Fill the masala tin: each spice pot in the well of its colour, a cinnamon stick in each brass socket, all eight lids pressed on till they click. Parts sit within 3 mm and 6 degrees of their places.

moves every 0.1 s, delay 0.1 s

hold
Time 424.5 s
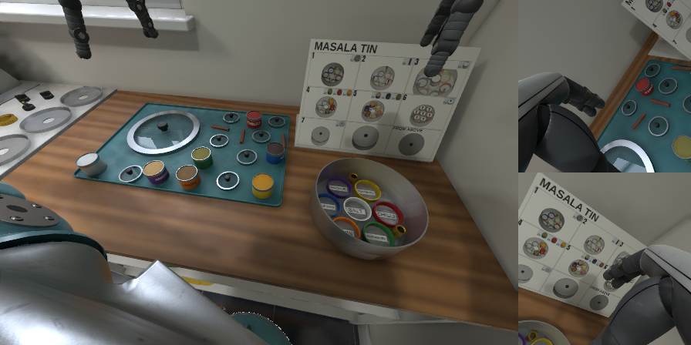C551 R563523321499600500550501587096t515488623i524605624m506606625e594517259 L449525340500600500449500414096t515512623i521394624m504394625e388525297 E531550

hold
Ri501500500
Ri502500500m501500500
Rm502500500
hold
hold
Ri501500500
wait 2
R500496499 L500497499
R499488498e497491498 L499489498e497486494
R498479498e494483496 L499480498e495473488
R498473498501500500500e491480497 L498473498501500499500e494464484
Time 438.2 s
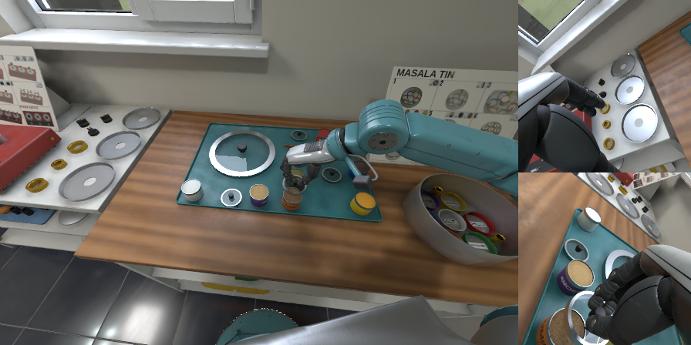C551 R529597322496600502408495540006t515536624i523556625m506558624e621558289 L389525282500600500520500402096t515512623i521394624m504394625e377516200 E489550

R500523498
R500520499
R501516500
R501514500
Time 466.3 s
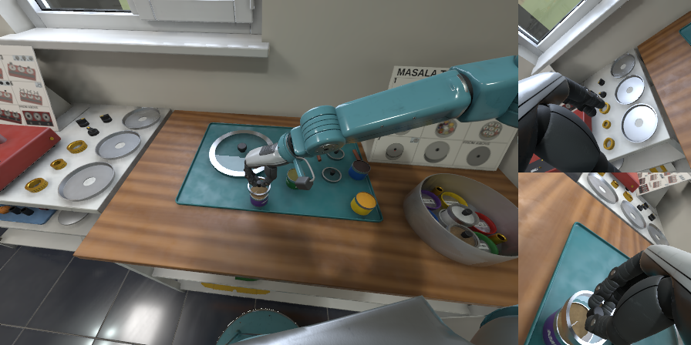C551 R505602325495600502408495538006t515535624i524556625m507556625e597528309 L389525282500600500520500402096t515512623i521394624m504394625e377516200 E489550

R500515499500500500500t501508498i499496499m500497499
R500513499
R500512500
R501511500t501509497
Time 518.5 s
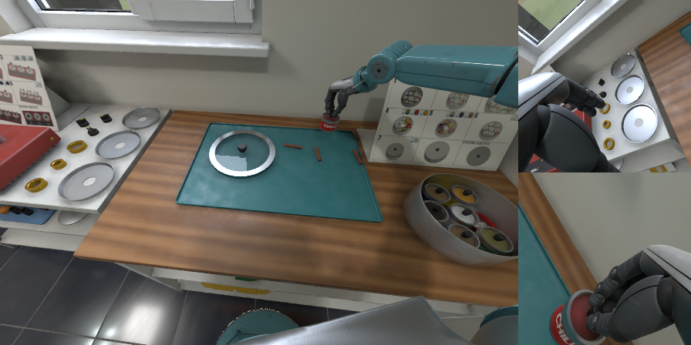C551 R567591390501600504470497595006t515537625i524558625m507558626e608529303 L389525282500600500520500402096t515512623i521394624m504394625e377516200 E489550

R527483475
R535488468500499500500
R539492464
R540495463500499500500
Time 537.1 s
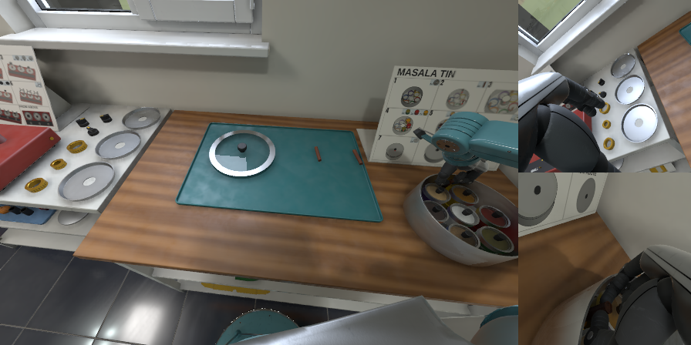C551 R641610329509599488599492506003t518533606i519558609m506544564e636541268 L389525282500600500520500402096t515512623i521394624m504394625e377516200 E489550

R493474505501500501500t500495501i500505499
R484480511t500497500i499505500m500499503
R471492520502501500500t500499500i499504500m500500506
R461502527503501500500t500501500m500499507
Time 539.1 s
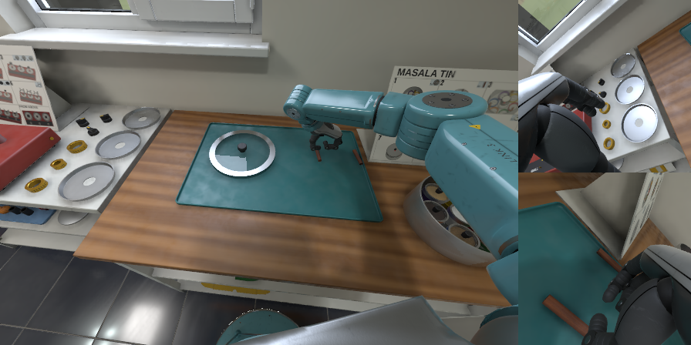C551 R560615368505600500600495502009t518530607i518564608m506543574e578549315 L389525282500600500520500402096t515512623i521394624m504394625e377516200 E489550

hold
hold
R500500500
R500503507
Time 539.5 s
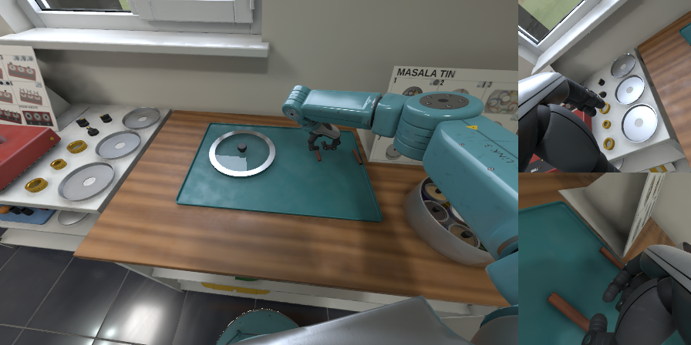C551 R559615369505600500600495502009t518530607i518564608m506543574e577549315 L389525282500600500520500402096t515512623i521394624m504394625e377516200 E489550

R501508518500500499500
R500515524
R500520522
R500521515
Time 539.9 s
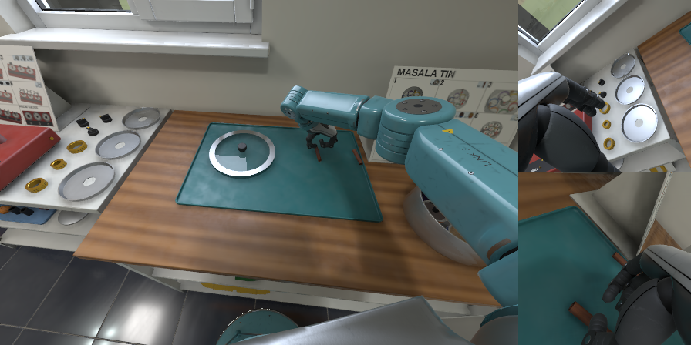C551 R559619376505600500600495501009t518530607i518564608m506543574e570552316 L389525282500600500520500402096t515512623i521394624m504394625e377516200 E489550

R500517508
R500512502
R500506500
Ri500499499
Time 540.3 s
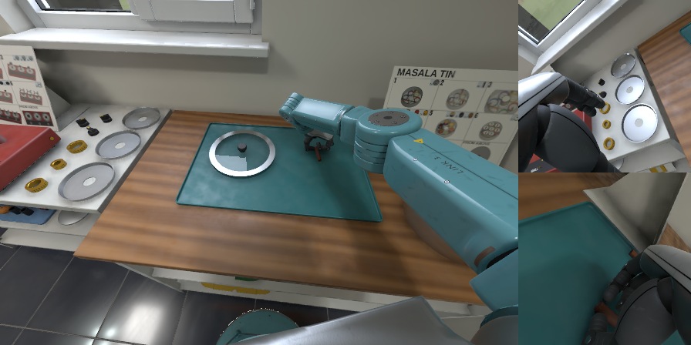C550 R559625379505600500600495502008t518530606i518564608m506543574e561557315 L389525282500600500520500402096t515512623i521394624m504394625e377516200 E489550

hold
Rt500504501i501494500
Rt500504501i501495500
Ri500495500
Ri500495500
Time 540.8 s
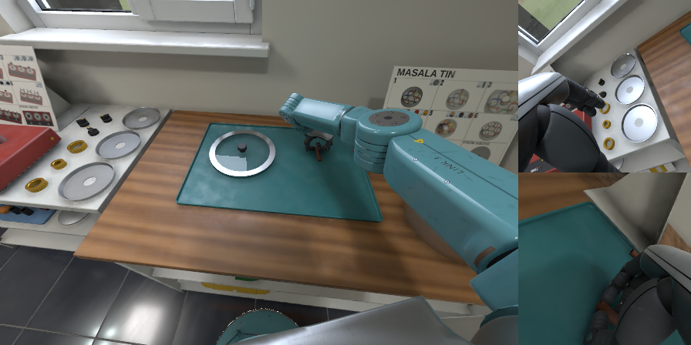C550 R559625379505600501600495502003t518534606i519559608m506543574e561557315 L389525282500600500520500402096t515512623i521394624m504394625e377516200 E489550

Ri500497500
Rt500499500i500498499
Rt500501499i500498498m500500497
hold
Rt501503499i501496498m500500497
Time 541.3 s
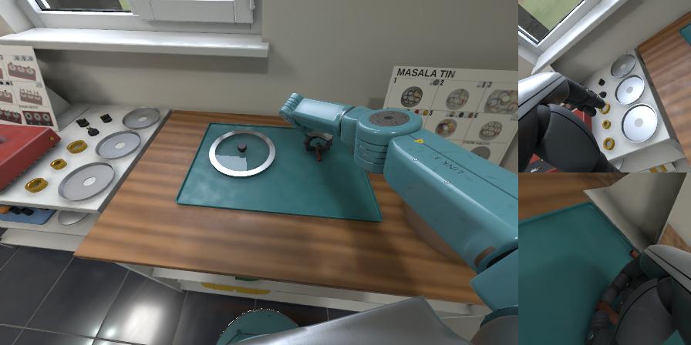C550 R559625379505600501600495502002t518534606i518557608m506543573e561557315 L389525282500600500520500402096t515512623i521394624m504394625e377516200 E489550

Ri501496499m500500497
Rt500502500m500500497
Rm500500497
Rm500500497
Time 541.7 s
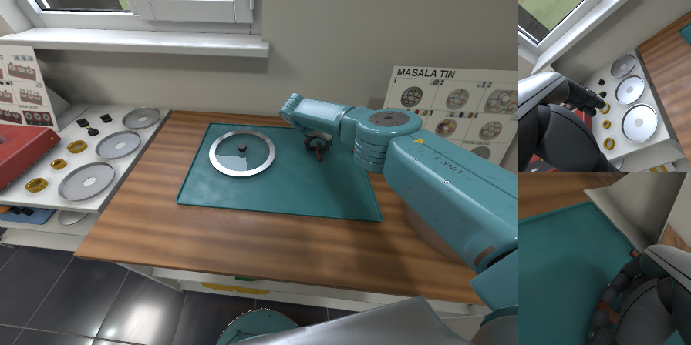C550 R559625379505600501600495502001t518534605i519557608m506543569e561557315 L389525282500600500520500402096t515512623i521394624m504394625e377516200 E489550

R500500500
R500493500m500500497
R500486500
R501480500
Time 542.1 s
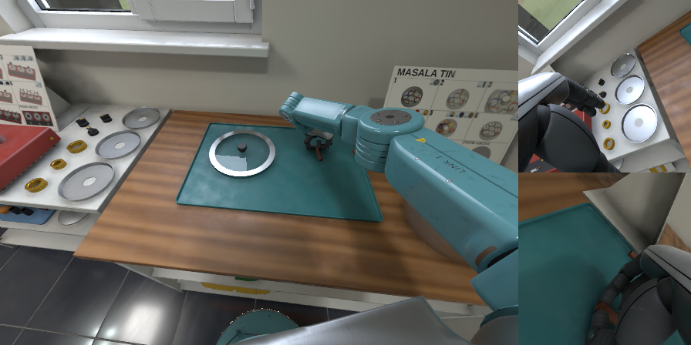C551 R559623379505600500600495502001t518534606i519557608m506544566e561556315 L389525282500600500520500402096t515512623i521394624m504394625e377516200 E489550

R501480499
R500486500
hold
hold
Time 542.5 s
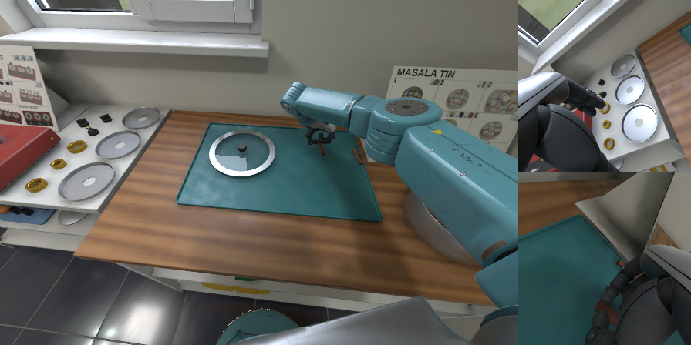C551 R559617379505600501600495502001t518534606i519557608m506543565e565552316 L389525282500600500520500402096t515512623i521394624m504394625e377516200 E489550

hold
R505487500502497500500e517487502
R511475500505494500500e535478501
R523471499507492501500
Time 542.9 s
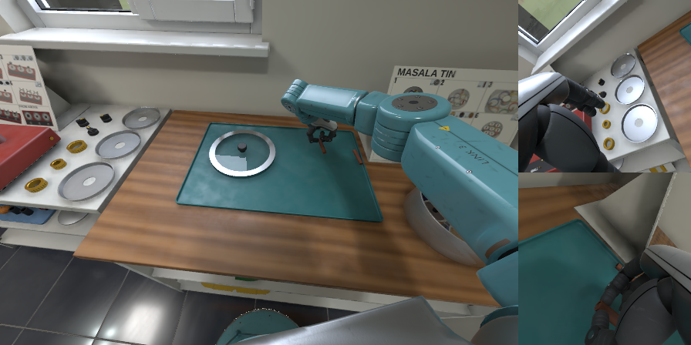C551 R561613379506600503600494504001t518534606i519557608m506543565e568550316 L389525282500600500520500402096t515512623i521394624m504394625e377516200 E489550

R533475498508490501500
R543483490509489502500
R548491480510488502500
R549498471511487503500
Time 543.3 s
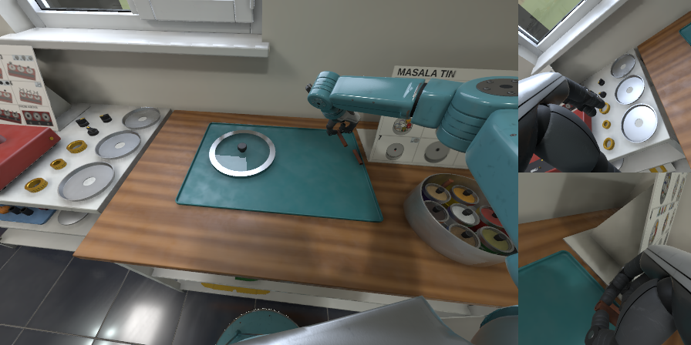C551 R575604377502599516598495518001t518534606i519557608m506543565e591542312 L389525282500600500520500402096t515512623i521394624m504394625e377516200 E489550

R548502467511487503500e568496452
R547504465511487504500e563499443
R546506463510486505500e557501435
R545509461510486505500
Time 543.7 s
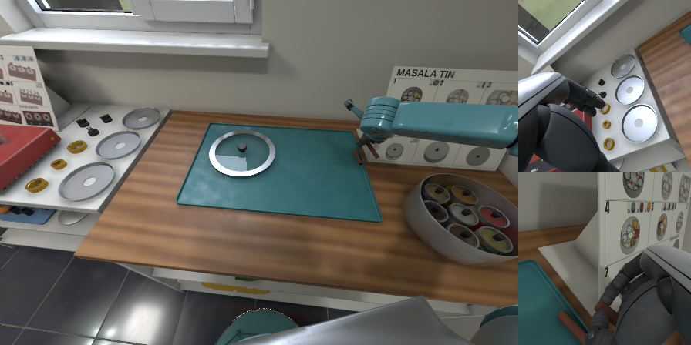C551 R595605364493595532593495535001t517534606i519557608m506543565e620541293 L389525282500600500520500402096t515512623i521394624m504394625e377516200 E489550

R542509461510487505500
R536510463509489505500t501503498m500501500
R528508468506491504500
R518500477501495501500
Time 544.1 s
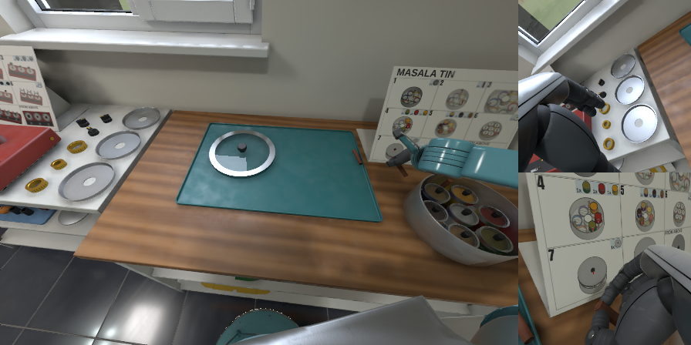C550 R610608349480589542586495551001t518534606i519557608m506544565e637542264 L389525282500600500520500402096t515512623i521394624m504394625e377516200 E489550

R510490486497499498500
R507484492492501495500
R507482493487501492500
R507483491484500490500
